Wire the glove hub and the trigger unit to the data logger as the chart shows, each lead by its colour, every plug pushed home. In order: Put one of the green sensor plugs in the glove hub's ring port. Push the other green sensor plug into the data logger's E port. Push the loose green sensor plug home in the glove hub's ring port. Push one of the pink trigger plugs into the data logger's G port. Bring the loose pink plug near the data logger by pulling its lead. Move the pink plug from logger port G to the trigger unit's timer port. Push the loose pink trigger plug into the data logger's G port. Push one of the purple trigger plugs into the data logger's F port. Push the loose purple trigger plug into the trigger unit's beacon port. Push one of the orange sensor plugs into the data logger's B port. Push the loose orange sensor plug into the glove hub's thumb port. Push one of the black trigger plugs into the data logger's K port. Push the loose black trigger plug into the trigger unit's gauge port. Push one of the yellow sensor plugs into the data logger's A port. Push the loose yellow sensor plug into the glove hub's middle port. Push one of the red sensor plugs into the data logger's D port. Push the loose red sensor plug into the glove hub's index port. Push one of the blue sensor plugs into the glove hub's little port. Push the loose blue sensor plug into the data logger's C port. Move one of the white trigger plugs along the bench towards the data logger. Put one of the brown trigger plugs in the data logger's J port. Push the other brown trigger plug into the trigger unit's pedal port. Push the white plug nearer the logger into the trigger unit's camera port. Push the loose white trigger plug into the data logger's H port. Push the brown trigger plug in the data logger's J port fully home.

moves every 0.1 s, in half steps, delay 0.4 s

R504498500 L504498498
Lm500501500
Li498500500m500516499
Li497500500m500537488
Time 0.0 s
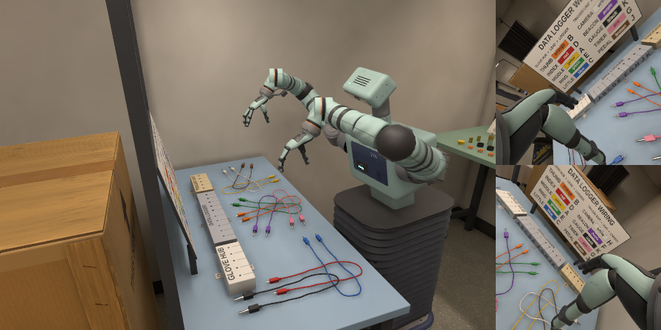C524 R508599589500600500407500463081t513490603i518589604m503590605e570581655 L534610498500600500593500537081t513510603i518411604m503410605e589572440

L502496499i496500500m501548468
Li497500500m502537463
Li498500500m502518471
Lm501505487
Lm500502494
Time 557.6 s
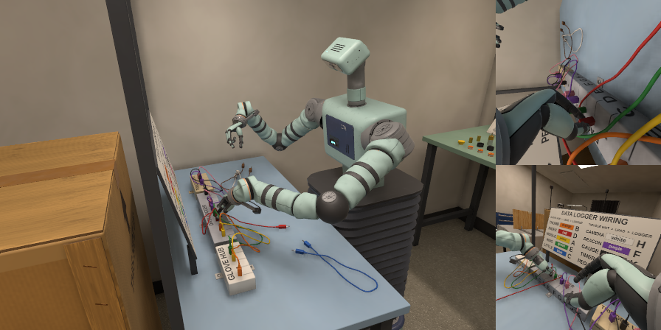C524 R484618574519577439417479448014t512521605i513558606m505537562e538641644 L466661507437577489518500402000t513470604i514451605m506463554e553619445

Lt500504500i500497500
Lt500501500m500500502
Lt500499500i500501500m500500502
hold
hold
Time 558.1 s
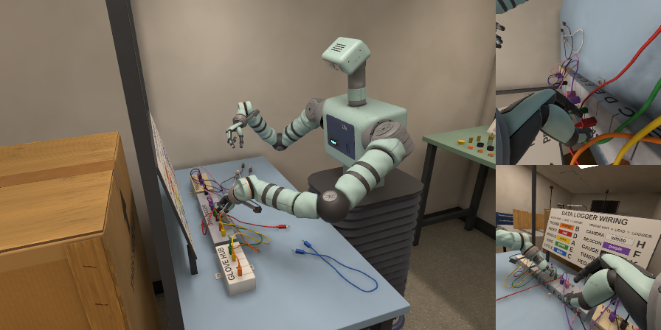C524 R485618574519577439417479448014t512521605i513558606m505537562e538641644 L466660507437576489518500402016t513480604i513441605m505464560e553619445

hold
L506490500
L513480501
L522468502
L530456505
L538448504501502493500
L546446503504504483500
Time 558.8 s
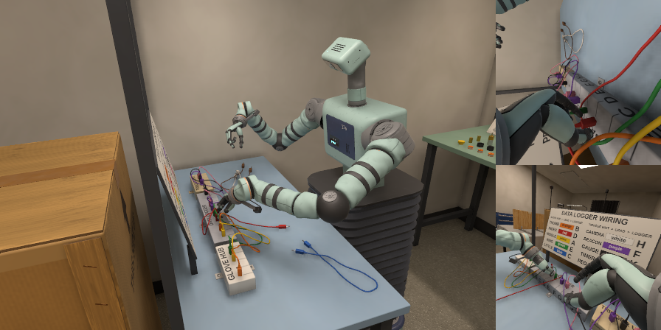C524 R485618574519577439417479448014t512521605i513558606m505537562e538641644 L467659507437577489518500402014t513479604i513442605m505464562e554618444

L554452499505504470500
L559460497505506455500
L561476496508508445500
L559496495509510438500
L556516494508510434500
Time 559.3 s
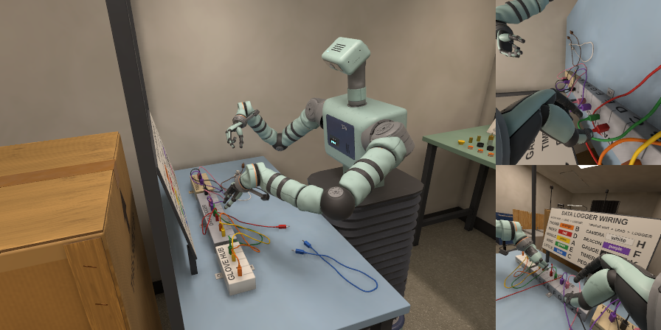C524 R485618574519577439417479448014t512521605i513558606m505537562e538641644 L477647508443582491516500401014t513479604i513442605m505464562e555609437

L552532496507510432500
L553542498507510432500
L556548499504510436500
L555546497502508443500
L553542498501508450500
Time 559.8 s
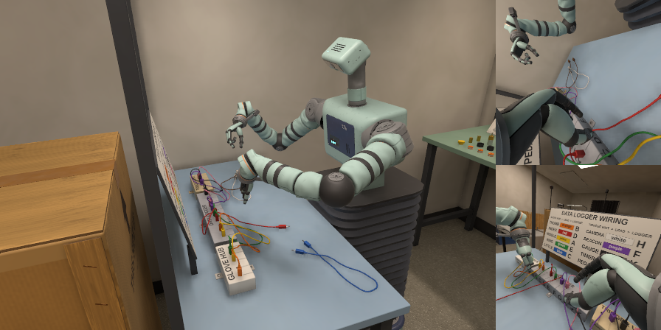C524 R485618574519577439417479448014t512521605i513558606m505537562e538641644 L494647507494600499508500400014t513479604i513442605m505464562e551602439

L546534496501506461500
L532520498500504474500
L519510499501502487500e498518512
L508502499500500496500
hold
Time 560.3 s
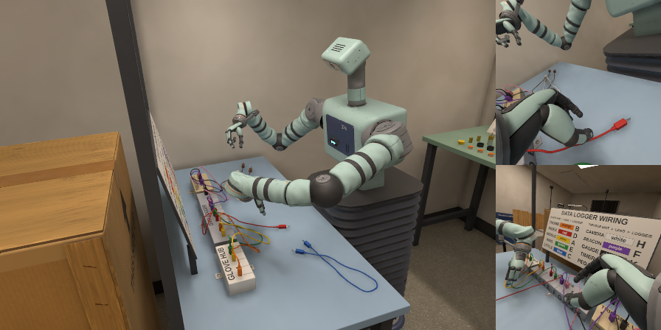C524 R485618574519577439417479448014t512521605i513558606m505537562e538641644 L510659507546589500500500400014t513479604i513442605m505464562e548609446

L504498498
hold
hold
hold
hold
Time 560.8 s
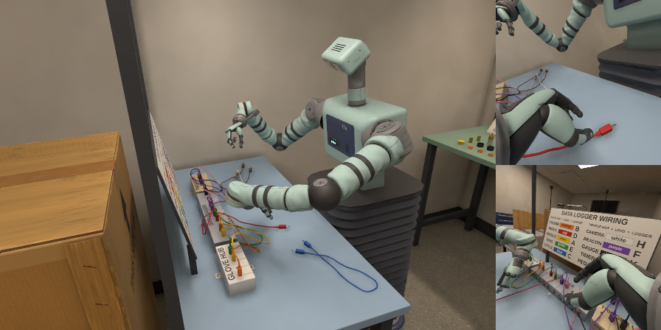C524 R485618574519577439417479448014t512521605i513558606m505537562e538641644 L513662507554584500499501400014t513479604i513442605m505464562e548611447

L509504501
L519512499
L532522498
L540530497500502500500
L537532496
L530532499
L517528499
L508520499
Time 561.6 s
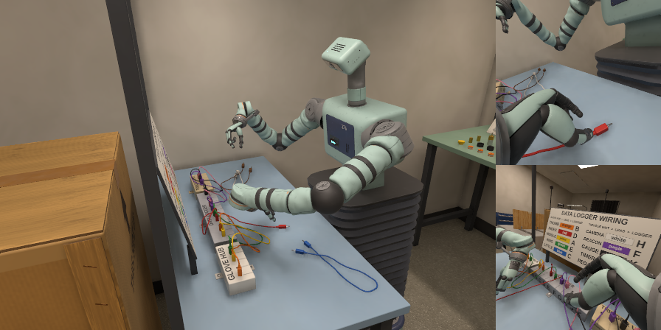C524 R485618574519577439417479448014t512521605i513558606m505537562e538641644 L518666507554584500499500400014t513479604i513442605m505464562e551614444

L504512498
L502506499
L502502499
hold
hold
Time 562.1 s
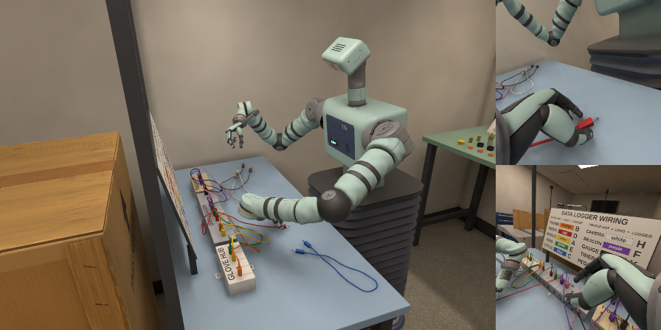C524 R485618574519577439417479448014t512521605i513558606m505537562e538641643 L523674506554584499498500400014t513479604i513442605m505464562e554619444

Lt500497500i500505500
hold
L503498501501500502500t500497500
Lt499497500i500505500
Lt499497500i500505500
Lt499497500i500505500
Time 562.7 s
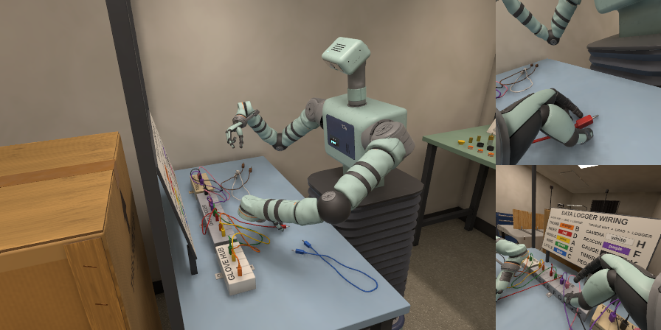C524 R485618574519577439417479448014t512521605i513558606m505537562e538641643 L523675506554584499498500400011t513478604i513445605m505464562e554619444

Lt499497500i500505500
Lt500496500i501505500
Li501506500
Lt500497499i501505498
Lt500489497i502512495m500500498
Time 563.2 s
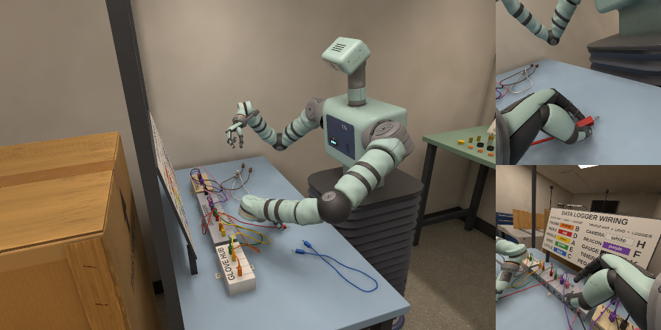C524 R485618574519577439417479448014t512521605i513558606m505537562e538641643 L523675506554584500498501400005t513475604i513451606m505464562e554619444

Lt501482493i503518491m500500497
Lt501486495i502513494
Lt501484494i502514494m500500497
Lt500491497i500508496m500500497
Lt500492498i501507497
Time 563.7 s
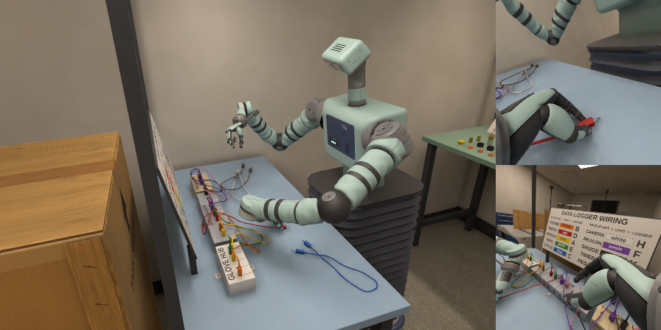C524 R485618574519577439417479448014t512521605i513558606m505537562e538641643 L523675506554584499498501400002t513474604i514454605m505463561e554619444

Lm500500497
hold
Lm500500498
L502492499m500500498
L504484498
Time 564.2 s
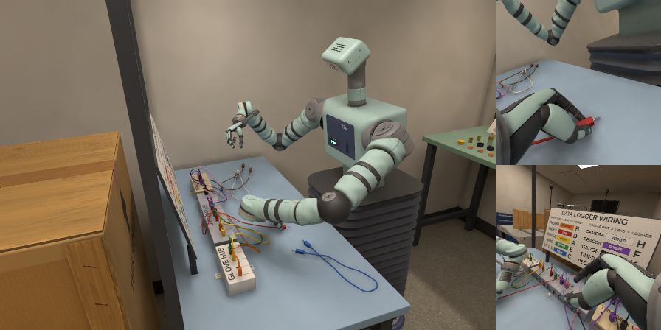C524 R485618574519577439417479448014t512521605i513558606m505537562e538641643 L523675506554584500498501400003t513473604i514453605m505463557e554619444

L504472498
L502458499t501492498m500499498
L497446499500500504500
L489434500502498510500t501491497i501509497
L477422503503498518500t501492498i501508498
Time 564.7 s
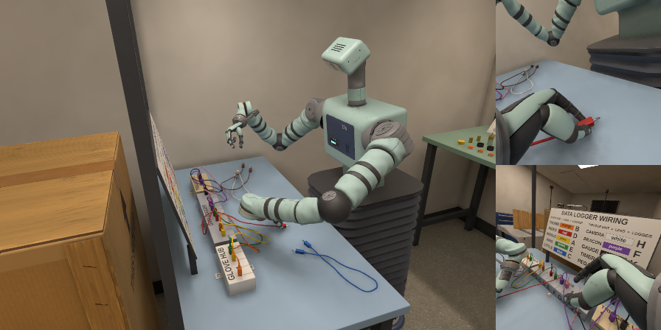C524 R485618574519577439417479448014t512521605i513558606m505537562e538641643 L523672506554584499498501400003t513473604i514453605m505463554e554618443

L465412504505498528500
L458406504507496534500i501508497
L457404505509494537500
L457404507507494538500e499454487
L457404507506494536500
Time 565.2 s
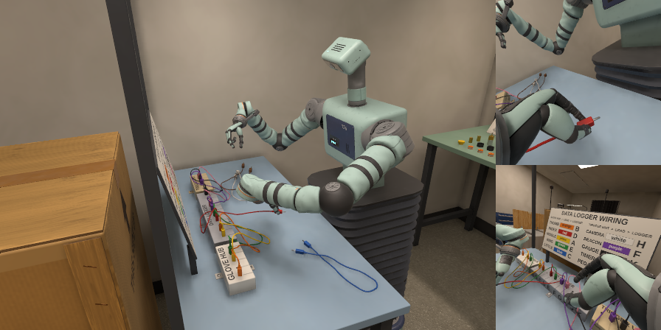C524 R485618574519577439417479448014t512521605i513558606m505537562e538641643 L517653507541591502499502400003t513473604i513453606m505462552e554608438

L458404504506492536500
L458402504505492539500t501491497i501509497
L466402506503490540500t501492497i501508497
L474400504502486540500
L482396503500484543500t501492498
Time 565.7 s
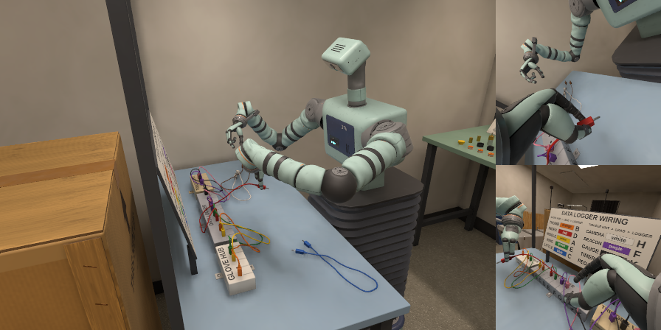C524 R485618574519577439417479448014t512521605i513558606m505537562e538641644 L503627509506599509503509400003t513473604i514453605m505462552e554596435

L488394503499482544500
L490394502496482543500
L491396504496482543500
L491394504494482544500
L491396504493480542500t501491497i501509497
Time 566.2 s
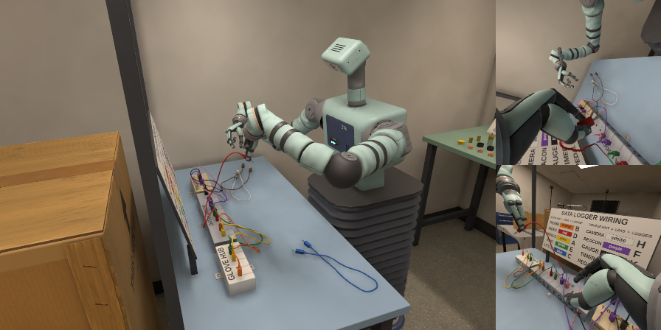C524 R485618574519577439417479448014t512521605i513558606m505537562e538641644 L494599510465593508512513402003t513473604i514453605m505462552e556583432

L497410497493484535500
L508434488492492527500t501489497i502511496
L526472470493500514500t501491498i502509497
L550516447495510498500t501492498i501508497
L564546435495518487500t501491497i501509496
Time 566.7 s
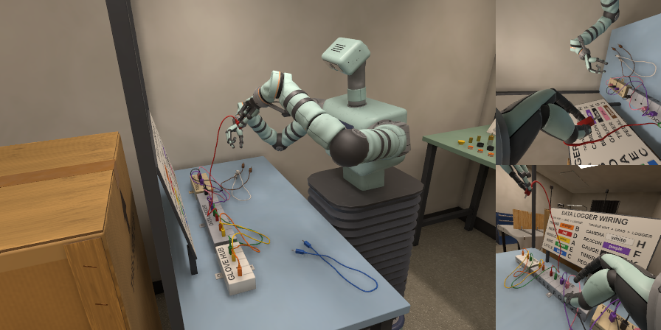C524 R485618574519577439417479448014t512521605i513558606m505537562e538641644 L490571510432573494524514404003t513473604i513453605m505462552e558569433

L569558431494522481500t501489496i501511495
L571560432493522479500t501487496i502513495
L570562434491522478500t502485495i503515494
L566564434491520478500t502484494i503517493
L560566434492518482500t502482493i504519491
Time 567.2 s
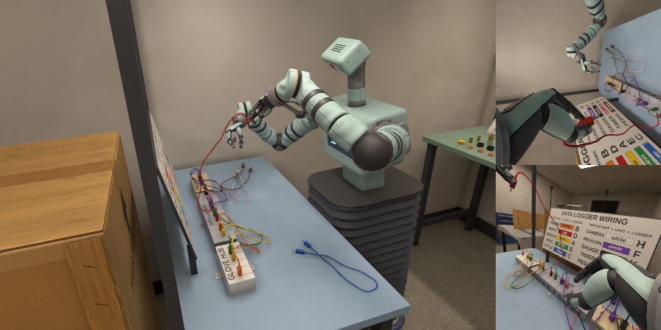C524 R485618574519577439417479448014t512521605i513558606m505537562e538642644 L503575497433574496514508401003t514473604i514453605m505462552e573573422

L540570434495510489500
L511578433499498498500
L490584435500490506500e555522492
L478588436502484510500
L472588436502482514500
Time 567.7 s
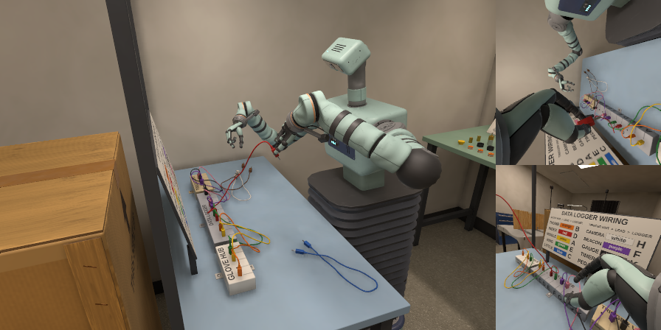C524 R485618574519577439417479448014t512521605i513558606m505537562e538641644 L519594478444583501499500400002t514472604i513454605m505462552e595580413

L472588436502480514500
L471584440500482515500
L466580449498484516500
L462572460498486516500
L457564470496490517500
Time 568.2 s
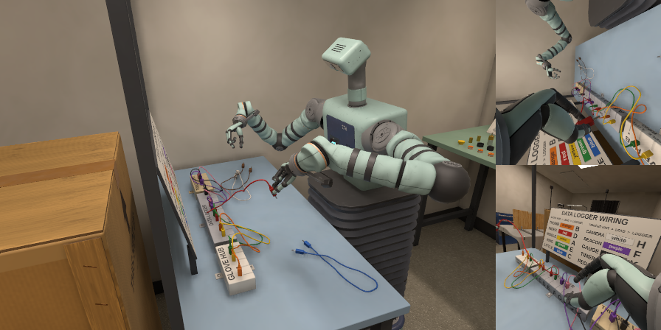C524 R485618574519577439417479448014t512521605i513558606m505537562e538641644 L512619460436577494513503401002t514472604i514454605m505462552e608589411

L453558476493492516500
L451556481491492515500
L451556481492492516500
L453554480493494516500
L458550483495494513500
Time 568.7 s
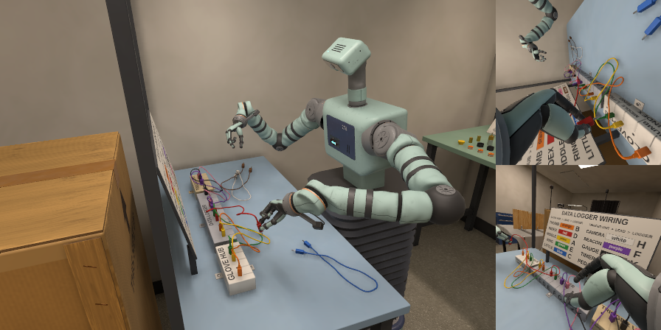C524 R485618573519577439417479448014t512521605i513558606m505537562e538641644 L500638448426566485522503403002t514472604i514454605m505462552e606605412

L465542488495494509500
L474528494496496506500
L484514498
L494504500t502485495i503515494
Lt502491497i502510496
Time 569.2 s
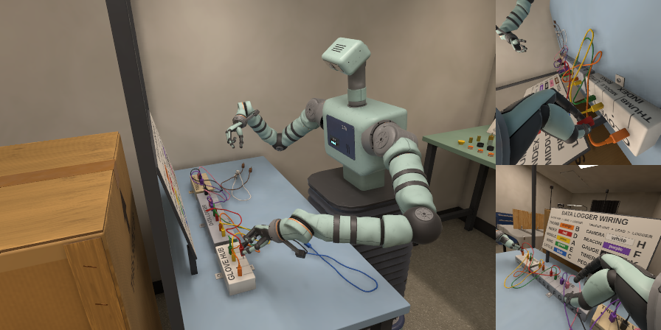C524 R485618573519577439417479448014t512521605i513558606m505537562e538641644 L487653443420556477527500404002t514472604i514454605m505462552e599620418

Lt501493498i501508497
hold
hold
Li501508497
hold
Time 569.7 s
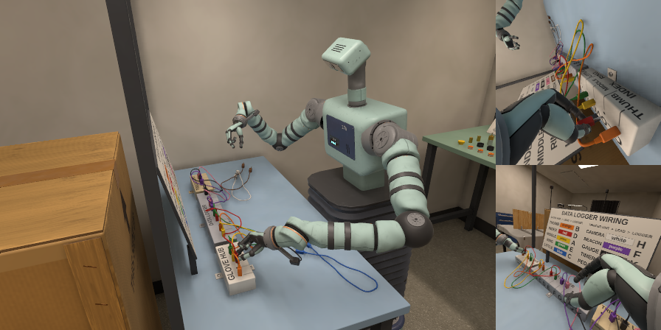C524 R485618574519577439417479448014t512521605i513558606m505537562e538641644 L485656442419554476528500404003t514473604i514453605m505462552e597622419

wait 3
L501498502
hold
hold
L503500501
L505502502497500499500
L505504502
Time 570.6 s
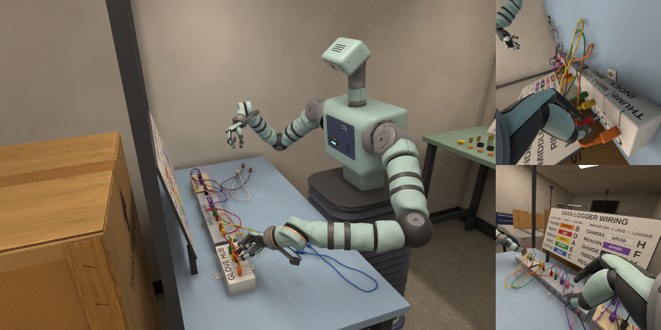C524 R485618574519577439417479448014t512521605i513558606m505537562e538641644 L485656443420554476528500404003t514473604i514453605m505462552e597623419

L503504503497500499500
L502506504
L499504503
L497504503
L497504503
L501504502
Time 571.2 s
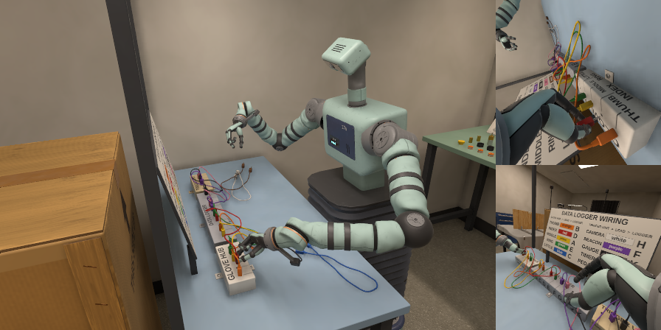C524 R485618574519577439417479448014t512521605i513558606m505537562e538641644 L485657443420555475528498404003t514473604i514453605m505462552e597623419

L504506498t502491497i501509497
Lt503489497i502511496
L502504499t504487496i502513495
Lt505486495i503516493
Lt505484494i503517492
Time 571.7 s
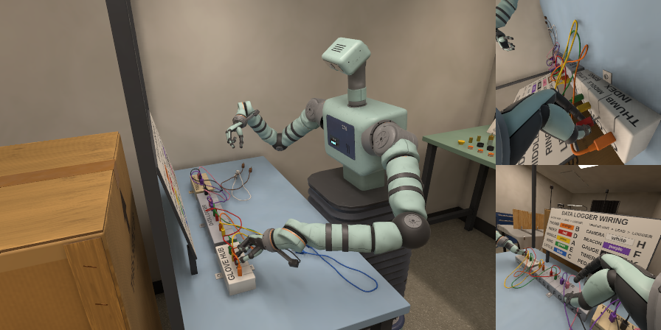C524 R485618574519577439417479448014t512521605i513558606m505537562e538641644 L484659444420554475528498404003t512473604i513453605m505462552e596624420

Lt506483493i504519491
Lt506483494
Li501520490
Li504519491
hold
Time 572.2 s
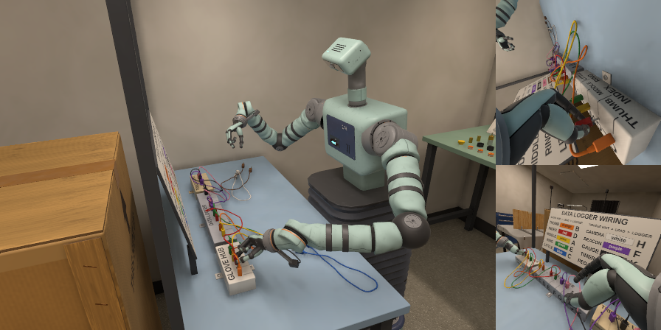C524 R485618574519577439417479448014t512521605i513558606m505537562e538641643 L484659444420554476528498404001t512471603i516453605m505462552e596624420

hold
L503500497
L501496497
L501492497
L502488499
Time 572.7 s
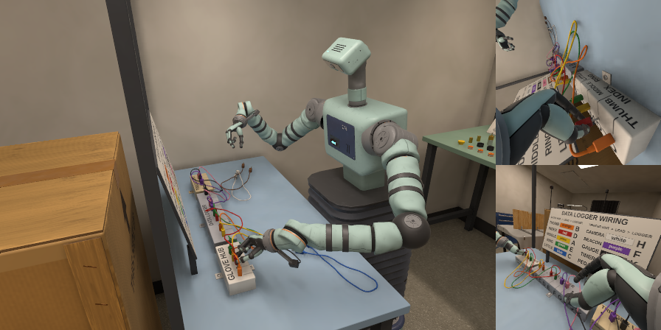C524 R485618574519577439417479448014t512521605i513558606m505537562e538641643 L485659444420554475528498404001t512471603i513453605m505462552e596624420

L501488502t504488496i502512495
L499490503t502493498i501507498
hold
Lt500493498
hold
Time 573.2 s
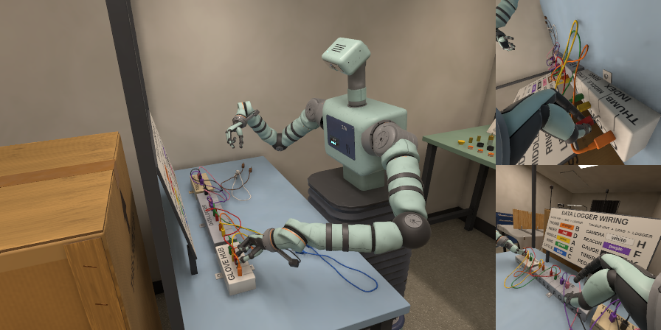C524 R485618573519577439417479448014t512521605i513558606m505537562e538641644 L484658443420555475528498404002t515472604i514453605m505462552e596623419

hold
hold
hold
hold
Lt499493498
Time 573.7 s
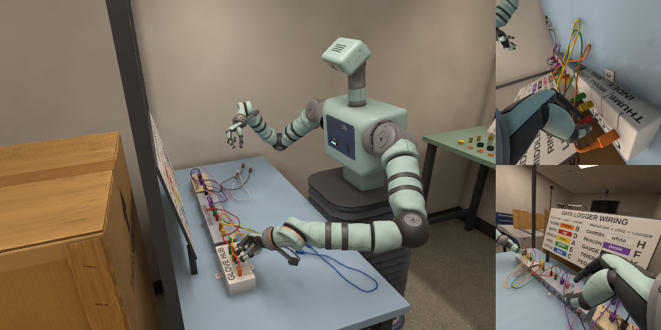C524 R485618574519577439417479448014t512521605i513558606m505537562e538641644 L484657443420555475528498404003t516473604i513453605m505462552e596623420

hold
hold
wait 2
L504498500494500502500
L507498501491500504500e503492497
L509498501487500505500t499493498i501509497
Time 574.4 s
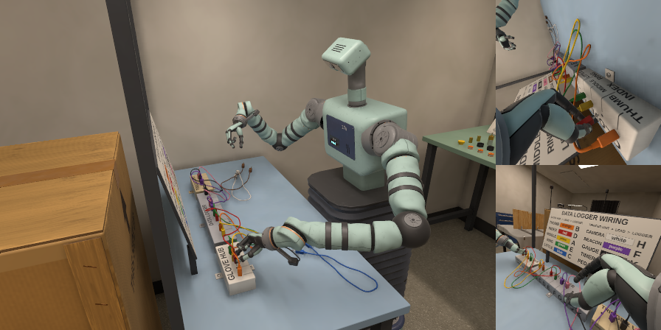C524 R485618574519577439417479448014t512521605i513558606m505537562e538641644 L484657443420555475528498404003t515473604i513453605m505462552e596623420

L508500499485500506500
L504502498489500505500
L500502500
L496504502498500501500
L497504503
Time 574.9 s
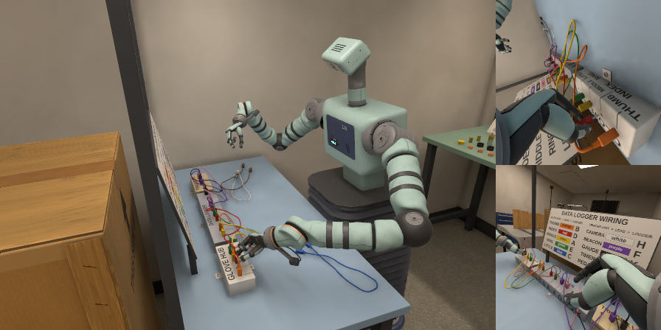C524 R485618574519577439417479448014t512521605i513558606m505537562e538641644 L485658443418550471528491404003t514473604i513453605m505462552e597622419

L501504502
L504504500
Lt502492498i502510497
L502502499t503490497i502512495
Lt503488496i503514494
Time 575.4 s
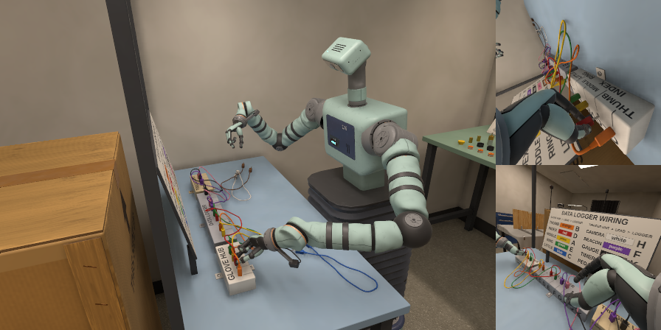C524 R485618574519577439417479448014t512521605i513558606m505537562e538641643 L484659443417547469528488405003t513473604i513453605m505462552e596623420

Lt503486495i503516493
Lt503484494i503517492
Lt504483494i503519491
hold
Li503519491
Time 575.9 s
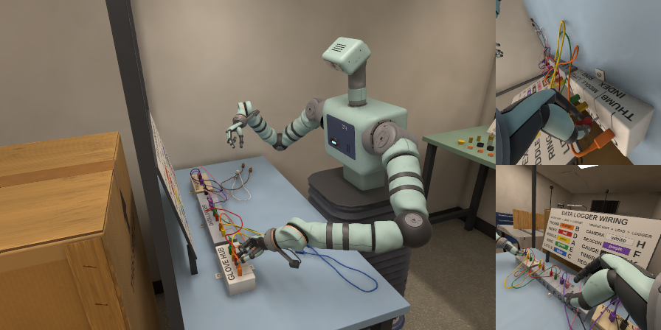C524 R485618574519577439417479448014t512521605i513558606m505537562e538641643 L485659443417547469528488405002t512472604i514453605m505462552e596623420

hold
hold
L502498499
L502494499
L502492499
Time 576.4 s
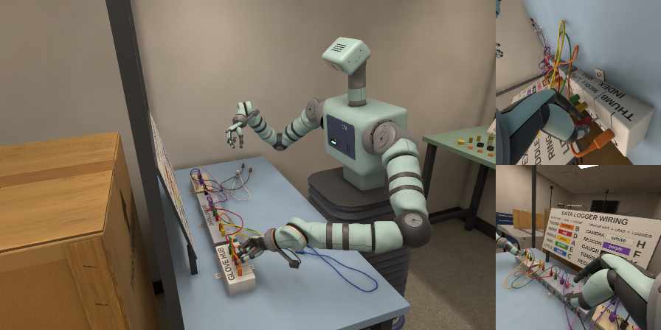C524 R485618574519577439417479448014t512521605i513558606m505537562e538641643 L485659443417547469528488405002t512472604i513453605m505462552e596623420

L502490499t504485495i503515494
L503492501t503491497i502509496
Lt502493498i501508497
hold
hold
